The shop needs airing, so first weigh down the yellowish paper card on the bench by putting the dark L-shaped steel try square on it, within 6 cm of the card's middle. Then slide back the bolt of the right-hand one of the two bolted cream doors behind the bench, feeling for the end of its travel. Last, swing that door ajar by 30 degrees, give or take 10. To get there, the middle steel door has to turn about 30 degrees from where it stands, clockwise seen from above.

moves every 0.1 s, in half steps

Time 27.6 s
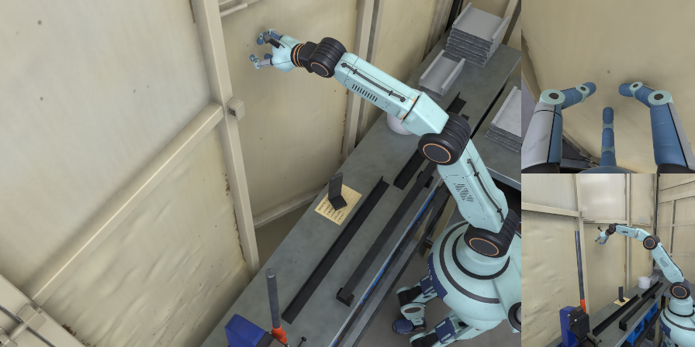C556 R482760531433543560567500574041t500471647i523514647m474515647e594765451

R490502515500502500500
R493500515i510505502
Ri508504501
R499500504i506503501
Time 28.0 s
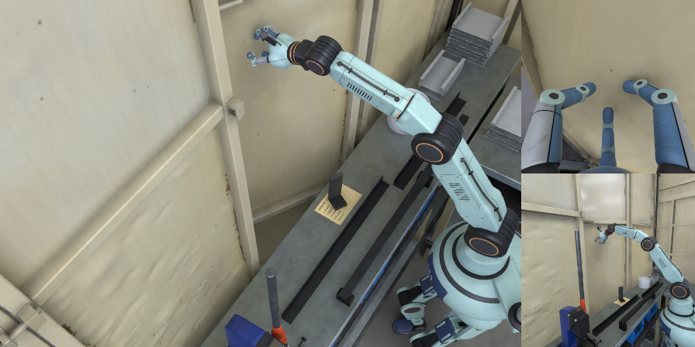C556 R481760533434543561568500574046t500471647i530517648m474515647e591767454

hold
Ri501501500
R503500497t500493499i504503499m495503500
R519500484t500481500i515509498m485509500
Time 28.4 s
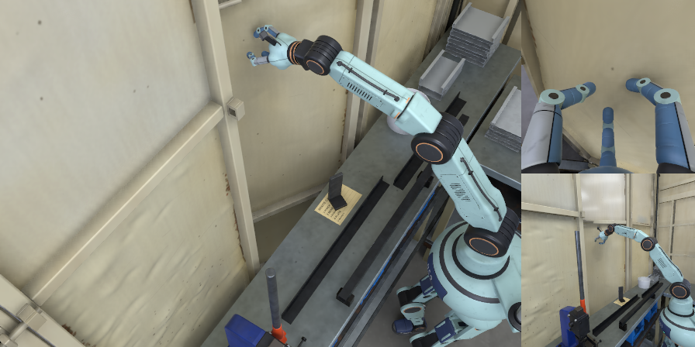C556 R481760533434543561568500574048t500471647i533518648m474515647e591767453

R537500466t500482500i510506499m485509500
R557498448i505503499
R569500438i499500500
R570500436
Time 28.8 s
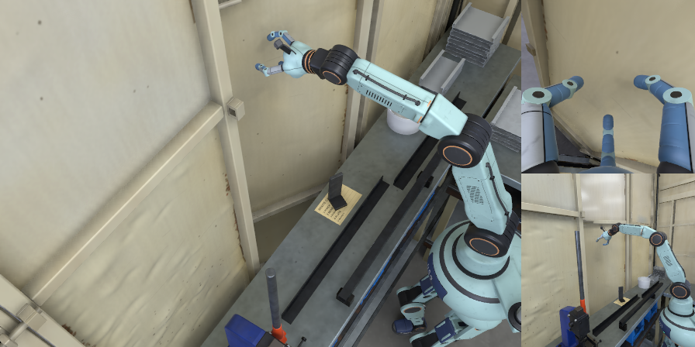C556 R491760523433543561568500574080t500452647i543524647m459524647e606757442

R566500441i499500500
R552500455
R534502469
R516502485
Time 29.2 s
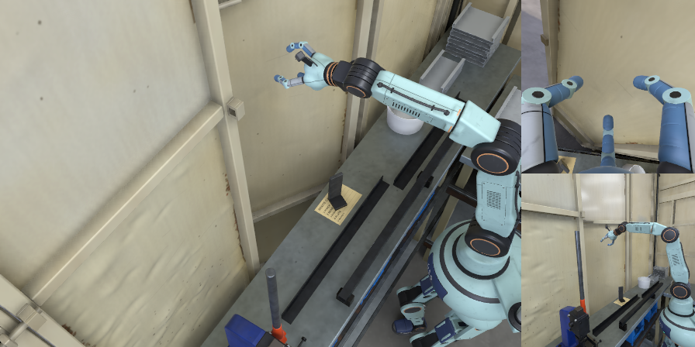C556 R502760513433543561568500574080t500452647i542524647m459524647e619752433

hold
hold
hold
hold
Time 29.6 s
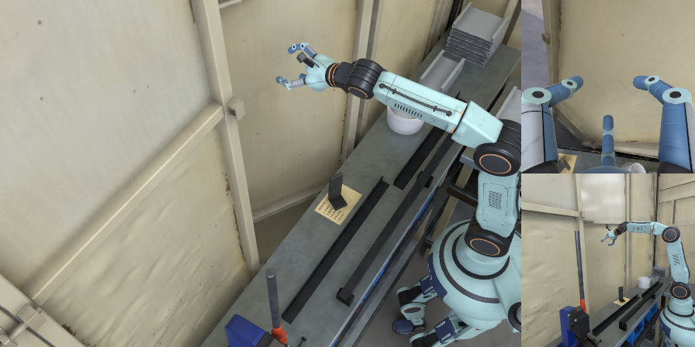C556 R503760512434543561568500574080t500452647i542524647m459524647e620752433

hold
R500500500
hold
hold
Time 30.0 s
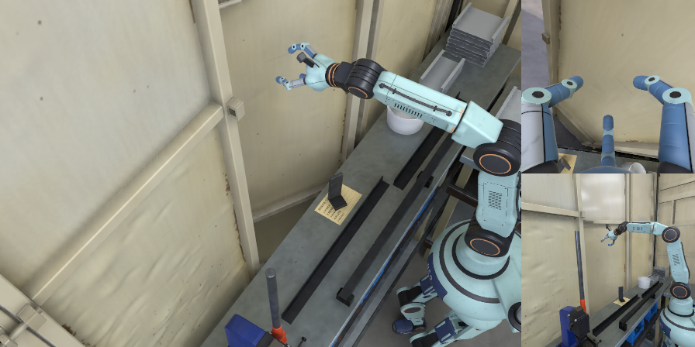C556 R503760512434543561568500574080t500452647i542524647m459524647e620752433

hold
hold
hold
hold
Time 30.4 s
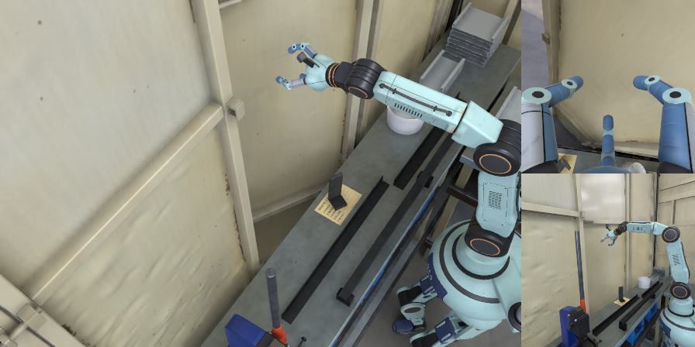C556 R503760512434543561568500574080t500452647i542524647m459524647e620752433

done
